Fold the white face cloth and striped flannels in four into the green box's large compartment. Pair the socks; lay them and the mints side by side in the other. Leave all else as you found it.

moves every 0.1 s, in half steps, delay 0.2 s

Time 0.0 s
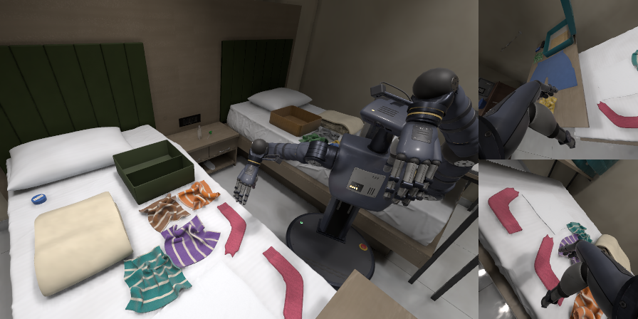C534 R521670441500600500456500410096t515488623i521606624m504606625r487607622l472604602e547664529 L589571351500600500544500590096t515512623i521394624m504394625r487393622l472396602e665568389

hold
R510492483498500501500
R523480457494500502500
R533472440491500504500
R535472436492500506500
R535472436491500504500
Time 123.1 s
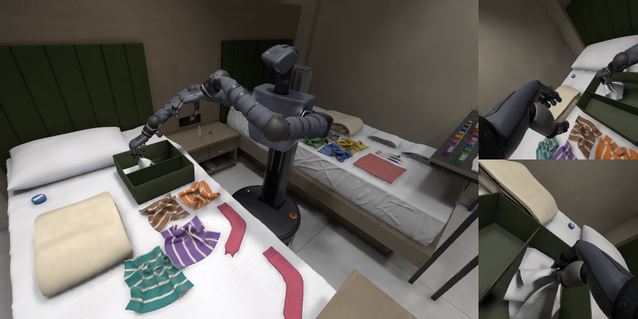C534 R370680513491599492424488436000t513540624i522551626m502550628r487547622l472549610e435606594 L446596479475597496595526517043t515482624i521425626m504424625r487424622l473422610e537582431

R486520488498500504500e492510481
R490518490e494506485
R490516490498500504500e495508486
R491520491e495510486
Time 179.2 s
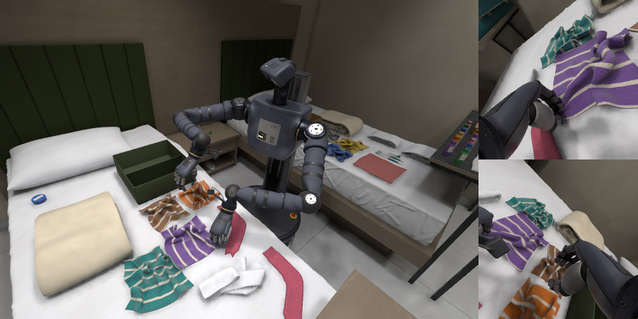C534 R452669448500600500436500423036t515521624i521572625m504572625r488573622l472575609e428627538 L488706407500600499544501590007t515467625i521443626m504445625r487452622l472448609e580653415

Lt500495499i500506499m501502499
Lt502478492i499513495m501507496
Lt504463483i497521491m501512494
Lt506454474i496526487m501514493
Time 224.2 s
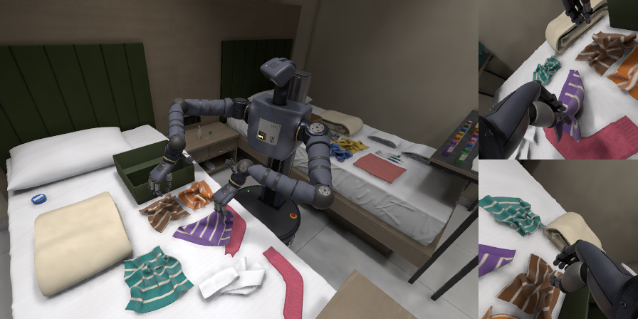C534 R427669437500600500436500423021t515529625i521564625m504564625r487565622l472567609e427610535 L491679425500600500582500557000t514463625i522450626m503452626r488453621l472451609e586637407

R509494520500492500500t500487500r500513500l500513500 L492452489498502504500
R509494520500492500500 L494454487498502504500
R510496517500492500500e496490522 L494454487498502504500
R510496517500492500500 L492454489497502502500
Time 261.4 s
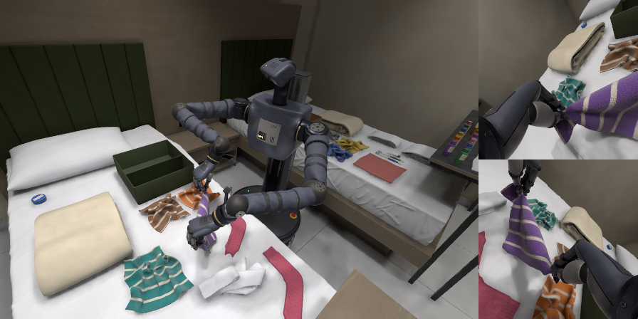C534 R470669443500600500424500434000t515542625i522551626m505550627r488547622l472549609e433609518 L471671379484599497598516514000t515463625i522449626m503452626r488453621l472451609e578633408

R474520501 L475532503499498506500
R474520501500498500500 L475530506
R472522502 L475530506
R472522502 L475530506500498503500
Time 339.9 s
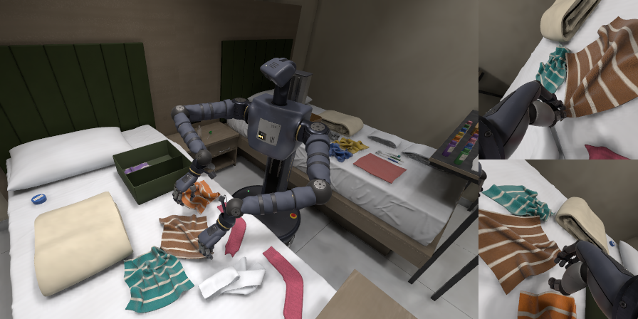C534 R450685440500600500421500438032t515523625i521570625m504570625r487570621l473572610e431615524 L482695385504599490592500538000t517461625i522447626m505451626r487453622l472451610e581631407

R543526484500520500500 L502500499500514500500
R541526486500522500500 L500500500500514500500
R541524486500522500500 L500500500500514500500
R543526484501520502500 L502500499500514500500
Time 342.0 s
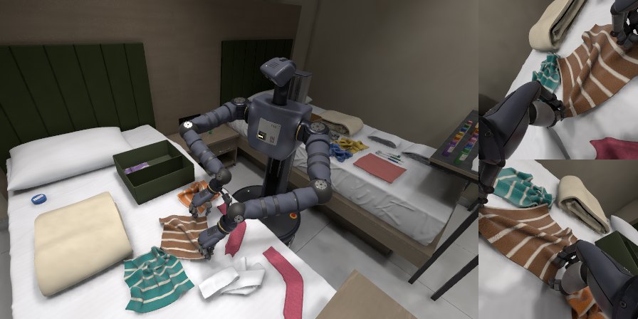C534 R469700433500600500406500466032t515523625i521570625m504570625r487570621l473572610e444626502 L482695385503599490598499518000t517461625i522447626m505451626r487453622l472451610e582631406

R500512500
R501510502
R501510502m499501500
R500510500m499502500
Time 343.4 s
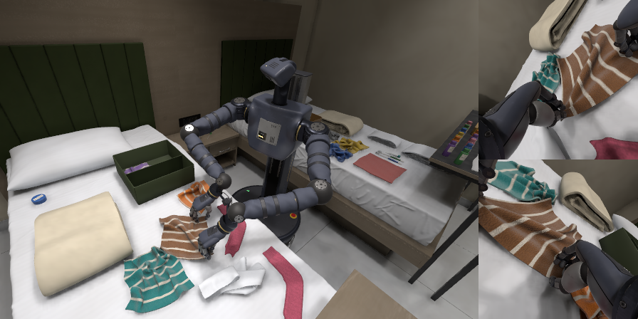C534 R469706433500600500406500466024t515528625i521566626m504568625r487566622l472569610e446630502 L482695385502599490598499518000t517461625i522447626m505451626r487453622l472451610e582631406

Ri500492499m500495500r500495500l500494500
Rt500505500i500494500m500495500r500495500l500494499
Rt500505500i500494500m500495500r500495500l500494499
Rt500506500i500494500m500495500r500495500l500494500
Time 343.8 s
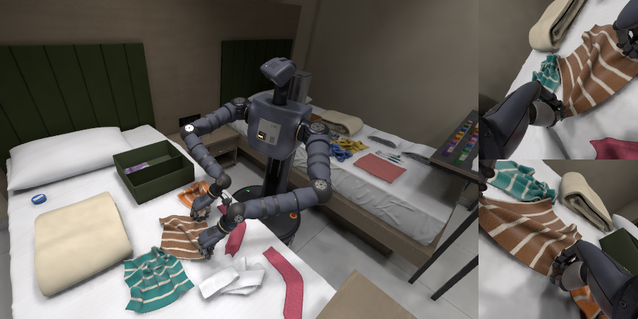C534 R468706433500600500406500466013t515533625i521557626m504563625r487560622l472562610e446630502 L482695385503599490598499518000t517461625i522447626m505451626r487453622l472451610e582631406

Rt500506500i500493499m500495500r500495500
Rt500507500i500492498m500494500r500495500l500495500
Rt500508499m500494500r500495500l500494500
Rt500504499i500495499m500494500r500495500l500494500
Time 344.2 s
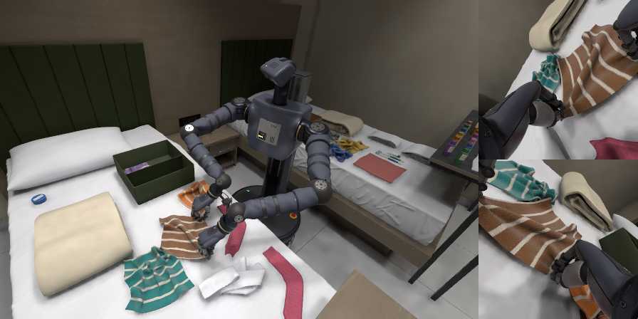C534 R468706433500600500406500466005t515536626i521554627m504558626r487554622l472556609e446630502 L482695385502599490598499518000t517461625i522447626m505451626r487453622l472451610e582631406

Rm500493499r500495500
Rm500493499
Ri499497499m500493499
Rt502521493i498489496m501495497
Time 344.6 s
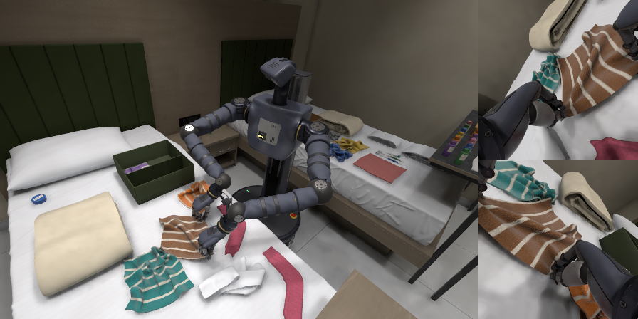C534 R468706433500600500406500466001t515536626i522551626m504553626r487548622l472549609e446630502 L482695385503599490598499518000t517461625i522447626m505451626r487453622l472451610e582631406

Rt504536483i497481491m501491494
Rt506547474i497474487m501488492
Rm501491494
Rt506543475i496474487
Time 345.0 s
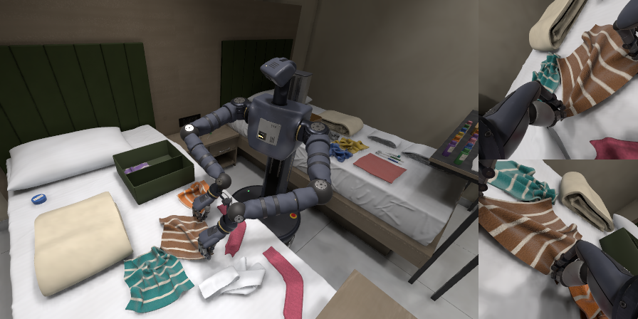C534 R469706433500600500406500466000t515539625i522552626m504548624r487547622l472549609e446630502 L482695385502599490598499518000t517461625i522447626m505451626r487453622l472451610e582631406

hold
Rm497492496
hold
hold
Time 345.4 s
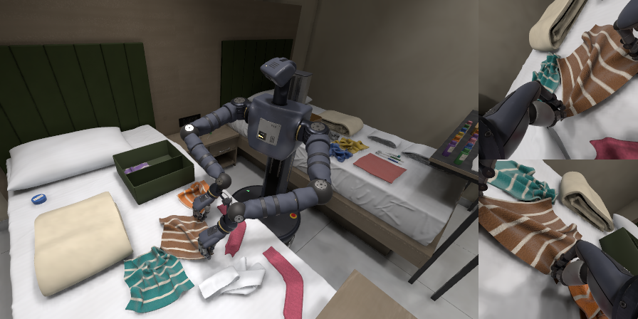C534 R469706433500600500406500466000t515540625i522551626m507548623r487547622l472549609e446630502 L482695385502599490598499518000t517461625i522447626m505451626r487453622l472451610e582631406

Rt508533479
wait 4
R498496501t507528483i497483491m502494497r500502500l500502500
R498488501t505507495i499499498m501505500r499511501l499509501
R498484501t503482502i500517501m501516502r499521500l499521501
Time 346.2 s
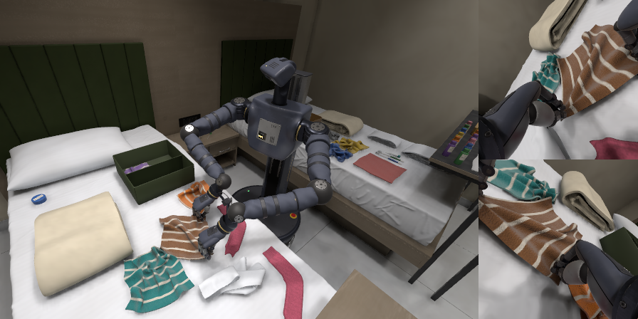C534 R469706433500600500406500466000t512550622i521546624m502547623r487547622l472549609e446630502 L482695385503599490598499518000t517461625i522447626m505451626r487453622l472451610e582631406

R500484500t503474503i500523501m500518502r499521500l500521500
R501484502t502472504i500517501m501518502r501514499l501513499
R500484503i500512500m501511500r501507500l502507499
R498484501m501506500
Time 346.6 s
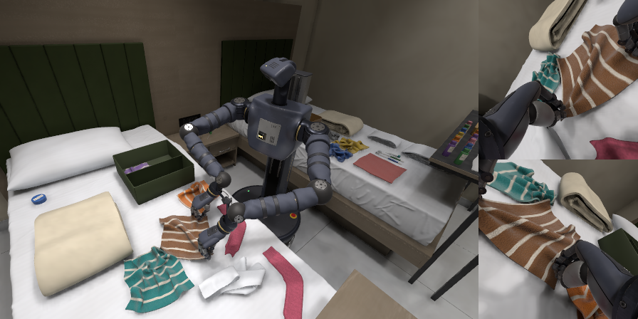C534 R468704434500600500406500466005t514540622i521559625m503560625r486565622l471567610e445629502 L482695385503599490598499518000t517461625i522447626m505451626r487453622l472451610e582631406

R498484501
R498484501
R498484501
R498484501
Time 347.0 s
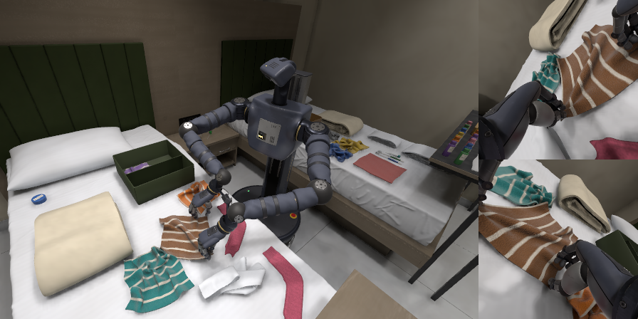C534 R468700434500600500406500466033t515522624i521570625m504571625r487572622l473574609e444627503 L482695385503599490598499518000t517461625i522447626m505451626r487453622l472451610e582631406

R500486500
R500492500
hold
hold
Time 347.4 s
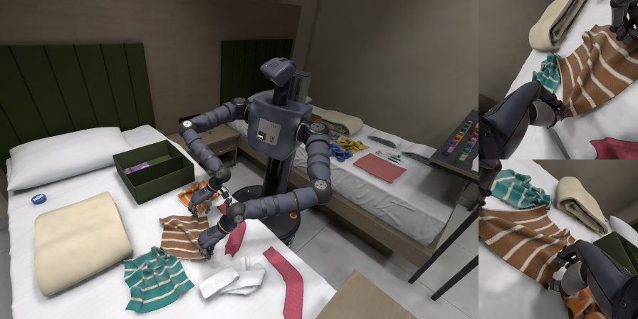C534 R468697434500600500406500466034t515522624i521571625m504571625r487572622l473574609e443626504 L482695385503599490598499518000t517461625i522447626m505451626r487453622l472451610e582631406

hold
R504504499497500510500
R506510498492500520500e516504481
R508514497492500523500e523504474
R508514497492500523500
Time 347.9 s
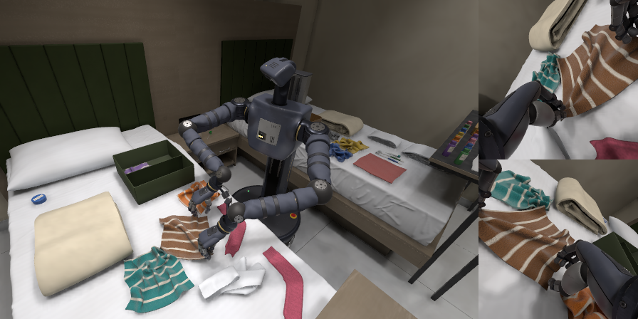C534 R468697434498600499406497466034t515522624i521571625m504571625r487572622l473574609e444626503 L482695385503599490598499518000t517461625i522447626m505451626r487453622l472451610e582631406

R506514498492500523500
R504516499491500521500 L500500500
R503514498495500513500
R502512499
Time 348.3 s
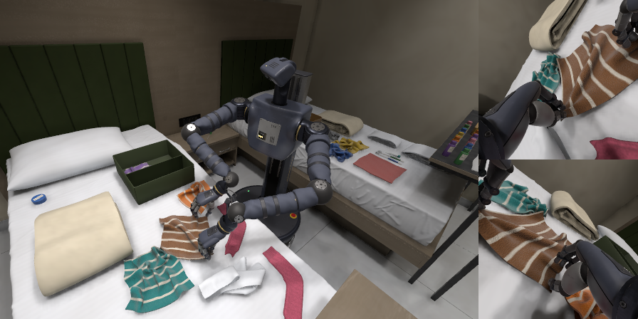C534 R469700433480598493408479466034t515522624i521571625m504571625r487572622l473574609e449627498 L482695385503599490598499518000t517461625i522447626m505451626r487453622l472451610e582631406

R500510500
R498512501
R498512501
R501510502
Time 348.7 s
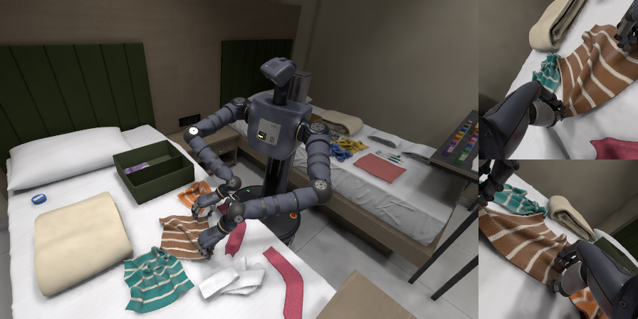C534 R469702433474596491410473467034t515522624i521571625m504571625r487572622l473574609e451630496 L482695384503599490598499518000t517461625i522447626m505451626r487453622l472451610e582631406

R508506501
R512502504
R515500504
R515500504
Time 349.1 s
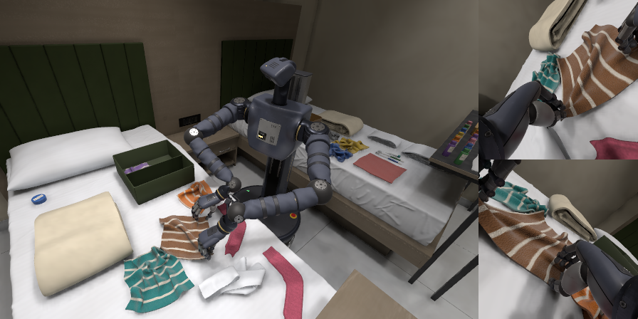C534 R469705433474596491410473467033t515523624i521571625m504571625r487572622l473574609e451631496 L482695385503599490598499518000t517461625i522447626m505451626r487453622l472451610e582631406

R515500504t500498501
R515502504500500497500
R507504503505500487500e493494505
R497506500510500476500
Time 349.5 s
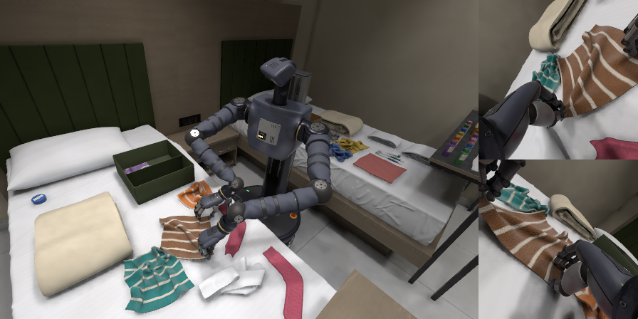C534 R472704434475596491410473467033t515524624i521571625m504571625r487572622l473574609e453632495 L482695385503599490598499518000t517461625i522447626m505451626r487453622l472451610e582631406

R493508497511500470500t500496500
R493508497511500470500t500495501
R497506500506500481500i499501501
R498506501503500493500
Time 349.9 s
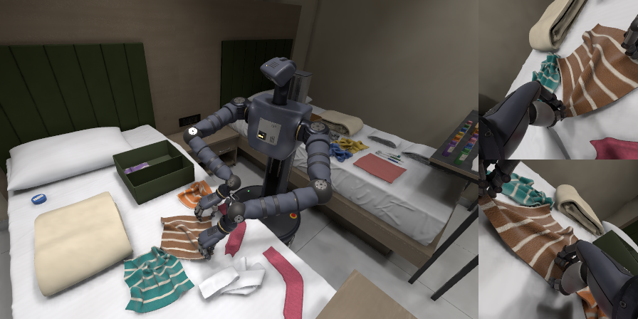C534 R473705434486599495407486466031t515525624i521571625m504571625r487572622l473574609e449631498 L482695385502599490598499518000t517461625i522447626m505451626r487453622l472451610e582631406

Rt501497500
hold
Rt501506499i500496500m500497500r500495500l500497500
Ri500495500m500496500r500494500l500496500
Rt500506500i500495500r500494500l500496500
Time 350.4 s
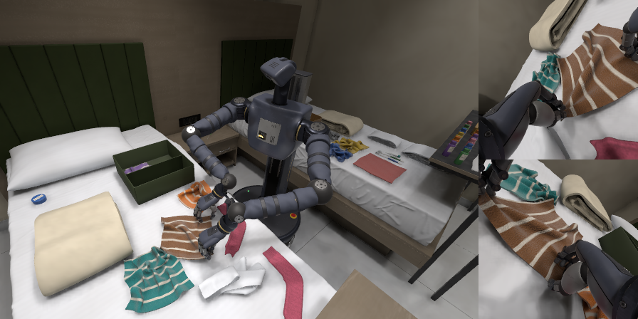C534 R473706434498600499406497465036t515520625i521570625m504571625r487572622l473574609e448631500 L482695385502599490598499518000t517461625i522447626m505451626r487453622l472451610e582631407

Rt499505500i500494500m500496501r500494500l500495500
Rt499504500i500494500m500496501r500494500l500495500
Rt500505500i500493500m500495501r500494500l500495500
Rt500505500i499492499m500494500r500494499l500494500
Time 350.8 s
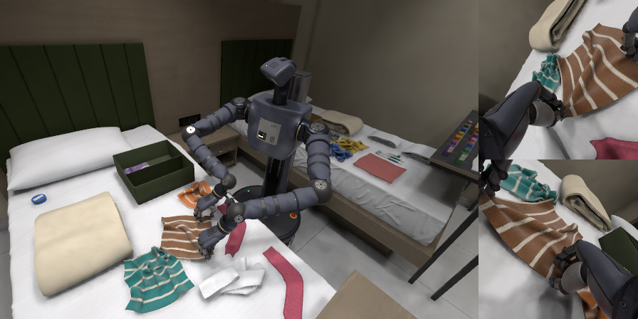C534 R473706434497600499406497466026t515527625i521566626m504568625r487565622l473569609e448631500 L482695385503599490598499518000t517461625i522447626m505451626r487453622l472451610e582631406

R502506503t500505500i499491499m500494499r500494499l500494500
Rt500505500i500491499m500494499r500494500l500494500
Rt500505500i500492499m500494500r500495500l500494500
Rt500505500i500492499r500495500l500494500
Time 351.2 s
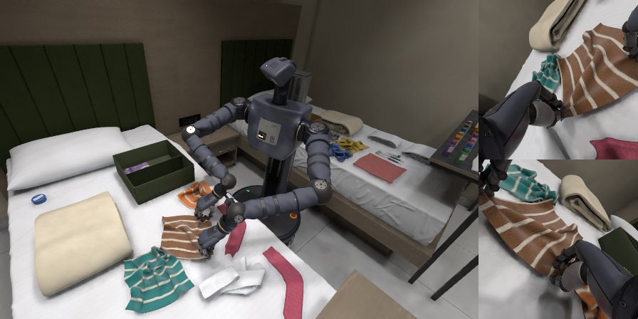C534 R473706434497600499406497466014t515532625i521560626m504563626r487558621l472562610e448631500 L482695385503599490598499518000t517461625i522447626m505451626r487453622l472451610e582631406

Rt500506500i500492499m500495500r500494500l500494500
Rt500507500i500497499m500494500r500495500l500494500
Rt500508499m500499499r500496500l500495500
Rt500509499
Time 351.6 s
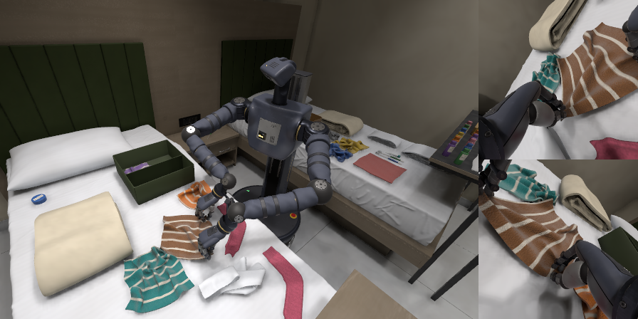C534 R473706434497600499406497466006t515536625i522555627m504558626r487551622l472554610e448631500 L482695385503599490598499518000t517461625i522447626m505451626r487453622l472451610e582631406

Rt502519493i498487496m500494497
Rt504532484i497478492m501489496
Rt506542474i497472487m501486494
Rt506542475i497473487
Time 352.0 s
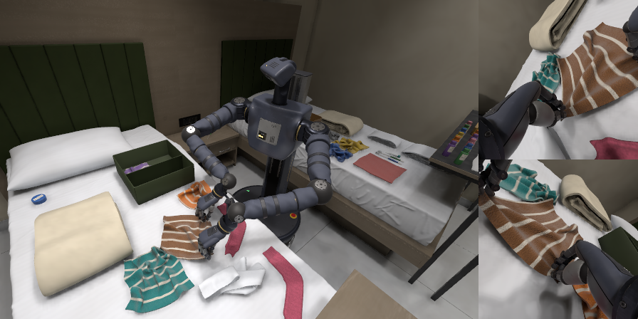C534 R473706434498600499406497466002t515540626i522555627m504558625r487547622l472549610e448631500 L482695385502599490598499518000t517461625i522447626m505451626r487453622l472451610e582631407

Rt506543475i495474487m501489495
hold
hold
hold
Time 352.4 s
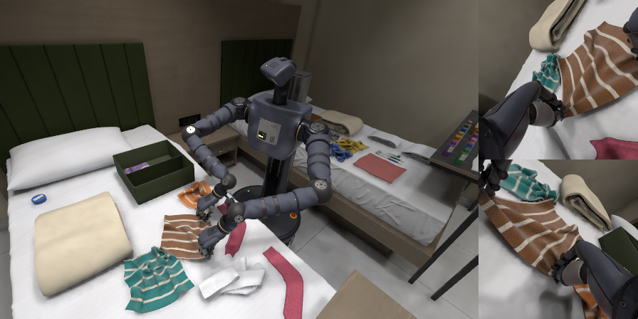C534 R473706434498600499406498466000t514541625i522553626m504554624r487547622l472549610e448631500 L482695385502599490598499518000t517461625i522447626m505451626r487453622l472451610e582631407

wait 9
R500496500503498500500 L500496500
R500484500504494499500 L500490500
R500478500504494499500t506541475 L500488503
R499474498504494499500 L500488503
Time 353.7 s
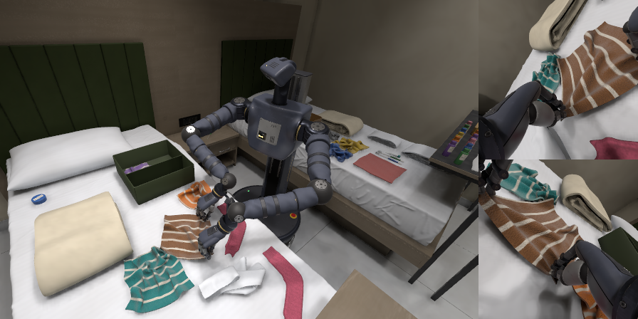C534 R473705434498600500406498465000t515542625i522553626m505554624r487547622l472549610e447631500 L482695385503599490598499518000t517461625i522447626m505451626r487453622l472451610e582631406

R499476498506494501500 L501488502
R497474500506492501500e496476498 L501486502
R490466497504490502500e489470505 L501478502498498501500
R480460497502490503500e485468510 L501470502500494503500
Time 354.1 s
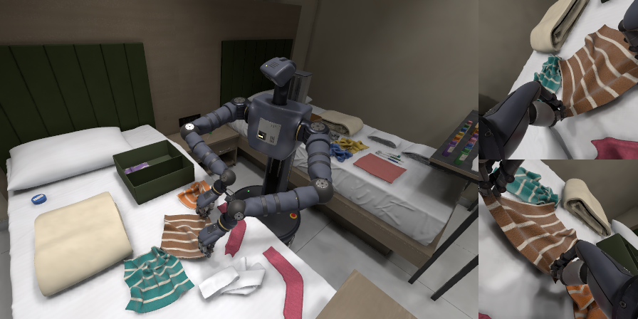C534 R473700434498600504408500460000t515542625i522553626m505554624r487547622l472549610e446628500 L482692385502599490598499518000t517461625i522447626m505451626r487453622l472451610e582629406

R477456495502488503500 L500468500500492503500
R475456493502488503500 L500468500498492501500
R475456493500488503500 L503468500498492501500e507476495
R475456493500488503500 L501468502498492501500
